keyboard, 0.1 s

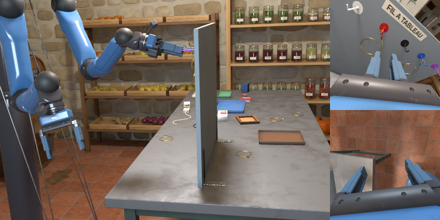R -333 411 1210, 23 94 -26, -97 23 -5, 94. L 49 147 1536, 94 26 -22, -10 -41 -91, 26. Base. Camera 1394, -1 24 97, 100 5 0

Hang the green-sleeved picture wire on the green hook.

L> a6 s21 k1 e1
